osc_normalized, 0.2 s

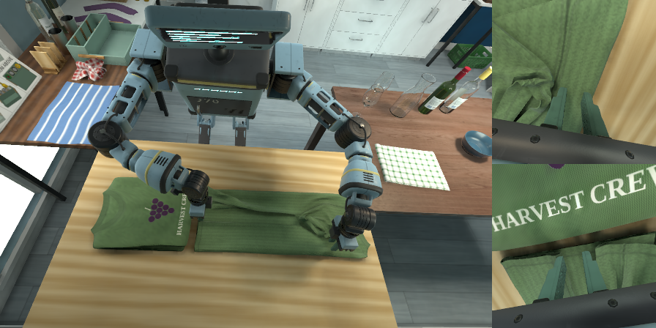R 533 -41 34, 13 1 -99, -99 0 -13, 25. L 627 469 39, 19 -1 -98, 98 0 19, 22. Base. Camera 817 66 890, -52 6 -85, -2 100 9

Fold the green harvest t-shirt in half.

[0.034, -0.003, 0.088, -0.009, -0.051, 0.004, 0.54, 0.044, -0.002, 0.076, 0.002, -0.032, 0.000, 0.52, 0.000, 0.000, 0.000]
